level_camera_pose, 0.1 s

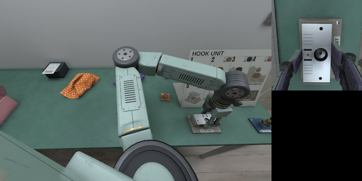R 353 487 230, 18 98 1, 2 0 -100, 53. Base. Head 22 50. Camera 1324, 0 77 64, 100 0 0
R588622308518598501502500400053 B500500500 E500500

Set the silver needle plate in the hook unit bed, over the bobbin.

R589622308518598501502500400066
